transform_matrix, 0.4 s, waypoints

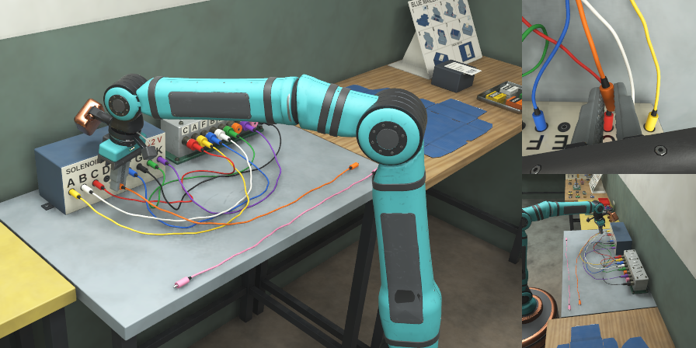R 761 146 95, 17 1 -98, -4 100 1, 12. Camera -126 1131 865, 41 -77 -49, -86 -50 6
matrix: -0.984 -0.043 0.173 0.761 -0.041 0.999 0.015 0.146 -0.173 0.007 -0.985 0.095; gripper: 0.012

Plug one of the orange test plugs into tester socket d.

matrix: -0.956 0.240 0.166 0.805 0.237 0.971 -0.038 0.106 -0.170 0.003 -0.985 0.067; gripper: 0.000
